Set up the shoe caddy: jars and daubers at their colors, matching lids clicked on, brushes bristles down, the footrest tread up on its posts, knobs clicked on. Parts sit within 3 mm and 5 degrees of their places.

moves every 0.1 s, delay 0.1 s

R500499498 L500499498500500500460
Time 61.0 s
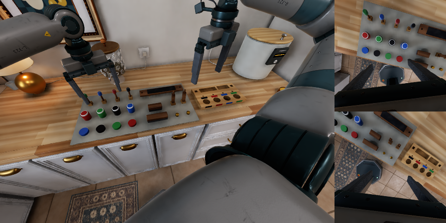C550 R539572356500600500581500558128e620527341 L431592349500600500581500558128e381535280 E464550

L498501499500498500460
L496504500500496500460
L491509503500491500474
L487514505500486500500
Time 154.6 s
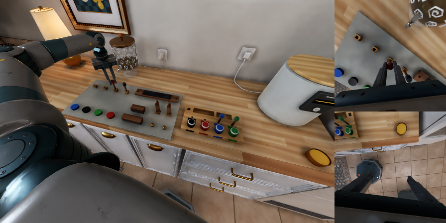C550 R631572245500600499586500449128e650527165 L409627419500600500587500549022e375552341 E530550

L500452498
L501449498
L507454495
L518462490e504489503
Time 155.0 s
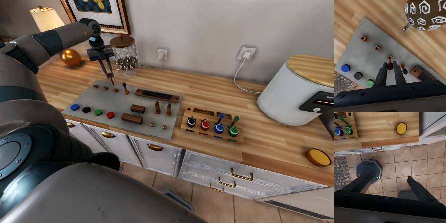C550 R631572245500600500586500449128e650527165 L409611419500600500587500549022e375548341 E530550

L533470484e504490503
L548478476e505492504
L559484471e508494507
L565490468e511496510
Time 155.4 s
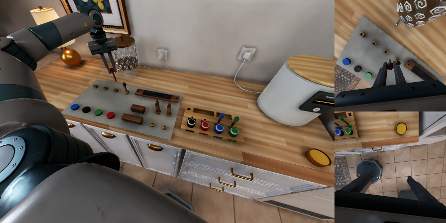C550 R631572245500600499586500449128e650527165 L419604414500600500587500549022e375546341 E530550

L568492467e515494513
L569494466
L569494466
L569494466
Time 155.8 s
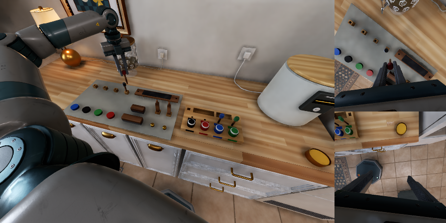C550 R631572245500600499586500449128e650527165 L440601404499600501587500549022e379544344 E530550

L568494466
L568494466e531491522
L568494466e537489524
L568494466e539489524
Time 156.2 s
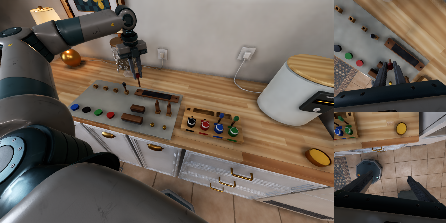C550 R631572245500600499586500449128e650527165 L462600394500600500587500549022e387542351 E530550

L568494467e545488525
L568495467
L568495467
L568496466500500499500
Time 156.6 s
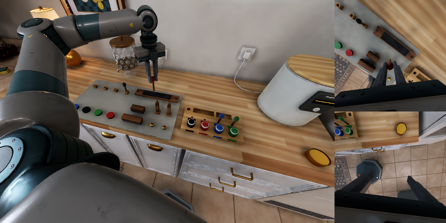C550 R631573245500600499586500449128e650527165 L483598384499600500587500549022e400539359 E530550

L568496466
L568497466e560489518
L568496467
L567496467
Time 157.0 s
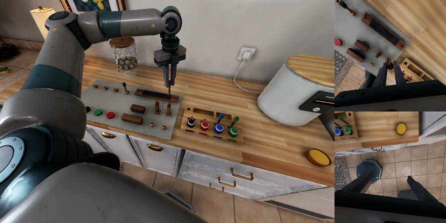C550 R630572245500600499586500449128e650527165 L505597373500600500587500549022e418536365 E530550

L567497467
L567497467
L567498467
L567498467e571493500
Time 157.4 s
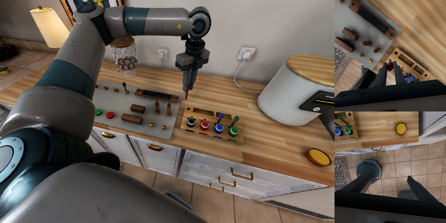C550 R630572245500600499586500449128e650527165 L527596363500600500587500549022e439532369 E530550

L563501469e567495497
L557505472e560498495
L544510477
L528513485
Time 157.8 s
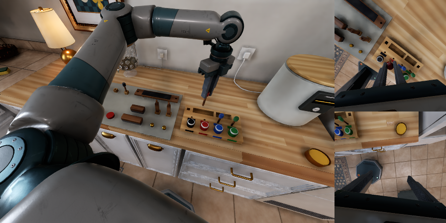C550 R630573245500600500586500449128e649527165 L547597353499600500587501549022e461531369 E530550

L514512492
L504508497
hold
hold
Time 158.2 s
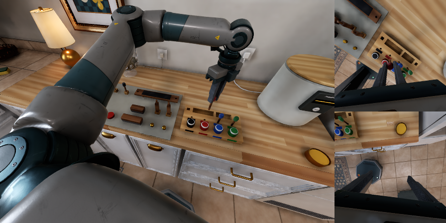C550 R630573245500600500586500449128e649527165 L552601351500600500587500549022e468533368 E530550

hold
hold
hold
L497499500
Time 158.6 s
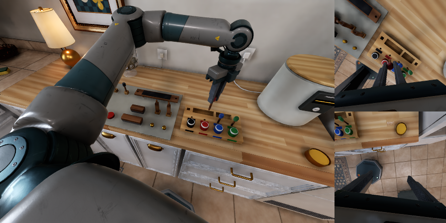C550 R630573245500600500586500449128e649527165 L552601351500600500587500549022e468533368 E530550

hold
L497499500
hold
hold
hold
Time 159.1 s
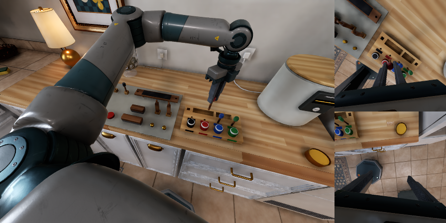C550 R630573245500600500586500449128e650527165 L552601351500600500587500549022e468533368 E530550

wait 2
L498507500
L498517500
L498532500
L498543499
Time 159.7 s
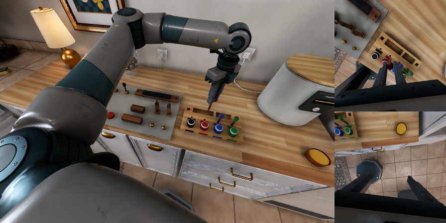C550 R630573245500600500586500449128e650527165 L552604351500600500587500549022e468534368 E530550

L498548499
L498547499
L498539499
L499531499
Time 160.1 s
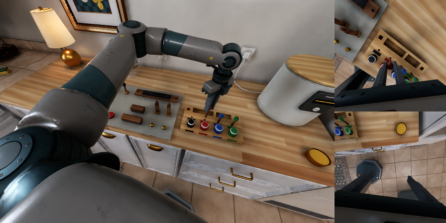C550 R630573245500600500586500449128e649527165 L552619351500600500587500549022e469543369 E530550

L499524500
L499519499e502509500
L498512500
L498506500
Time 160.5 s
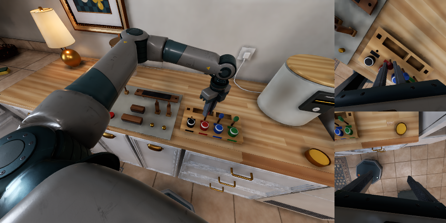C550 R630573245500600500586500449128e650527165 L552628351500600500587500549022e469548369 E530550

hold
hold
hold
L499501500500500500520
hold
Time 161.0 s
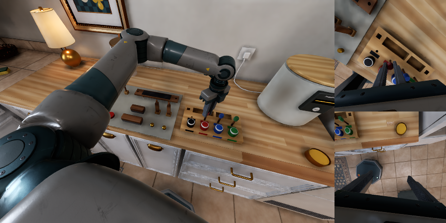C550 R630573245500600500586500449128e650527165 L552628351500600500587500549024e469548369 E530550

hold
hold
L498497499
L498491499
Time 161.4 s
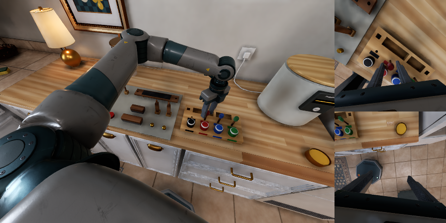C550 R630573245500600500586500449128e649527165 L552628351500600500587500549042e469548369 E530550

L498483499
L497473501
L493468503
L480468509
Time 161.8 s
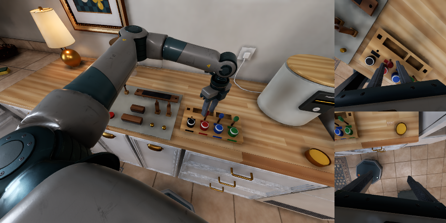C550 R630573245500600500586500449128e649527165 L551622351500600500587500549042e468545369 E530550

L466474515
L450481524
L440488529
L434493532e434497501
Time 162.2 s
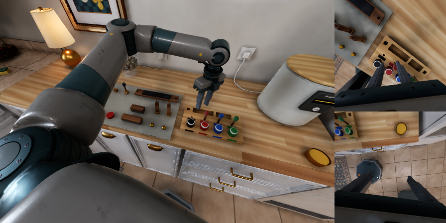C550 R630573245499600500586500449128e649527165 L541615356501600500587499549042e459541370 E530550

L432495533
L431496533
L431497533
L431498533
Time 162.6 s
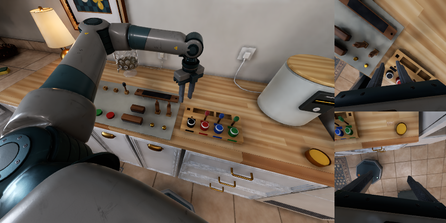C550 R630573245499600500586500449128e650527165 L521614367501600500587499549042e438541370 E530550

L430499533e437502485
L430499533
L431499533
L431499533
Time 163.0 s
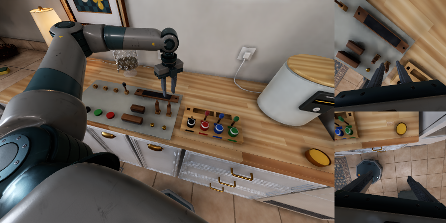C550 R630573245499600500586500449128e650527165 L499613378501600500587499549042e417542366 E530550

L432499533
L431500533
L431500533
L431500533e461503477
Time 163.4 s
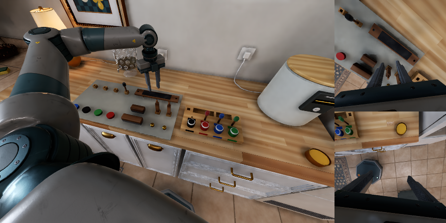C550 R630573245500600500586500449128e650527165 L475614390501600500587499549042e396545357 E530550

L432499533
L432499533
L432499533
L432500533
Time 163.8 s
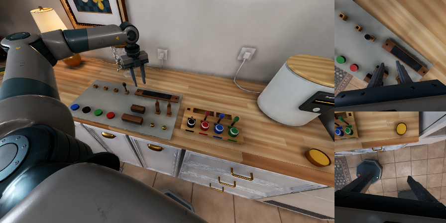C550 R631573245500600500586500449128e650527165 L457614400501600500587499549042e387546351 E530550

L433501532
L438505529
L447509525
L463513517
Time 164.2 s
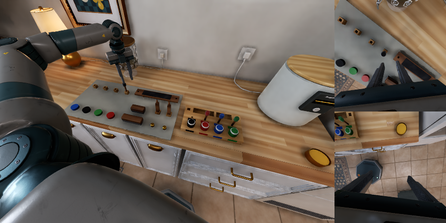C550 R631573245500600500586500449128e650527165 L436615410501600499587499549042e380548346 E530550

L477514510
L489510504
L496506501
hold
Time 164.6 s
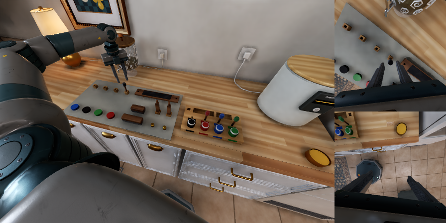C550 R631573245500600500586500449128e650527165 L428619414501600500587500549042e379549344 E530550

hold
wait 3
L501498498
hold
hold
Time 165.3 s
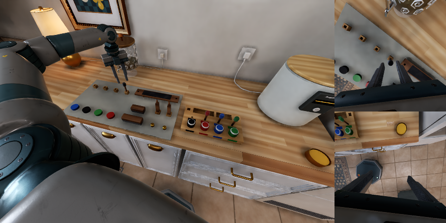C550 R631573245500600500586500449128e650527165 L428619414500600500587500549042e379549344 E530550

L501499499
hold
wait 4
L500504498
L500510498
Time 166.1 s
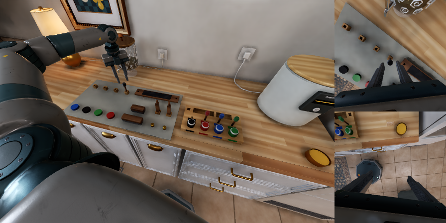C550 R631573245500600500586500449128e650527165 L429619414500600500587500549042e379549344 E530550

L500518498e503501502
L500523499
L500522499
L500518499
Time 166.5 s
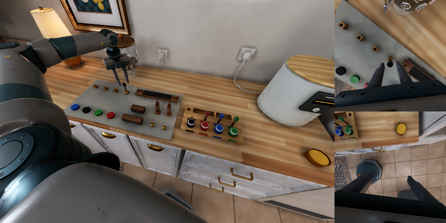C550 R631573245500600500586500449128e650527165 L429625414500600500587500549042e379550345 E530550

hold
hold
hold
hold
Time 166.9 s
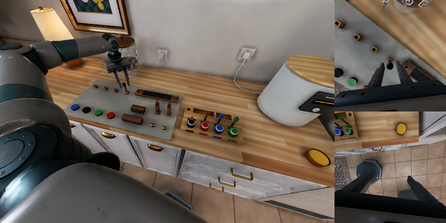C550 R631573245500600500586500449128e650527165 L429629414500600500587500549042e379551345 E530550

L499499499500500500460
L499500499500500500460
L499500499500500500460
hold
L500498499
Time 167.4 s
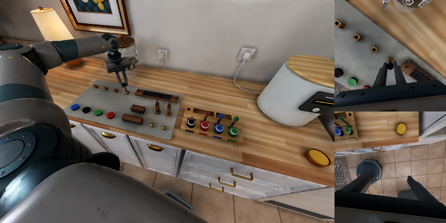C550 R631573245500600500586500449128e650527165 L429629414500600500587500549022e379551345 E530550

L500492499
L500484499
L503474497
L508468494
L521465487
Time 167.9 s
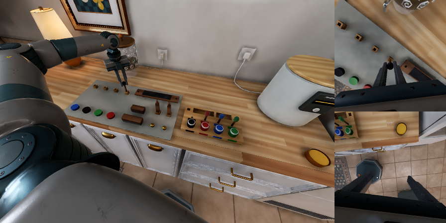C550 R631573245500600499586500449128e650527165 L429626413500600500587500549022e379550344 E530550

L534466481
L548470474
L555474469e518489514
L559476467
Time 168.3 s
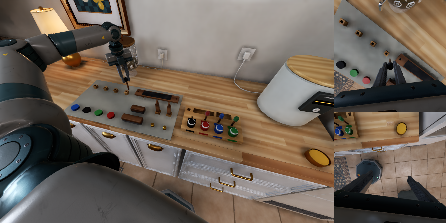C550 R631573245500600500586500449128e650527165 L438615409500600500587500549022e380548346 E530550

L561478466
L561479465
L562480465
L562481465e534485521
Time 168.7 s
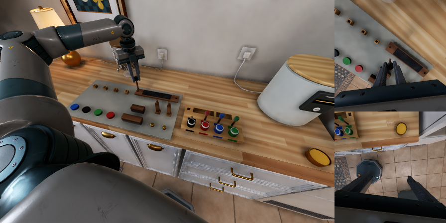C550 R631572245500600499586500449128e650527165 L457607399500600501587500549022e386544350 E530550

L562481465e538485522
L562482465e541485522
L562484465e544488522
L562486465e547487521
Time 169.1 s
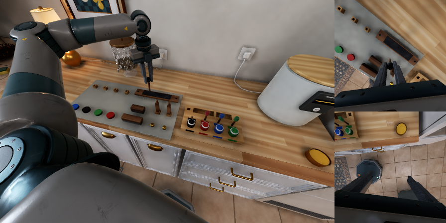C550 R631572245500600499586500449128e650527165 L479601386500600500587500549022e401539359 E530550

L562488464e550487520
L562490464e554487519
L563492464e559489518
L563494465e562490516
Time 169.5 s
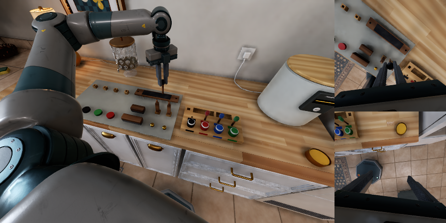C550 R630572245500600499586500449128e650527165 L496598377500600500587500549022e412535363 E530550

L563495465e563490513
L563497465e564490510
L561498465
L555503468
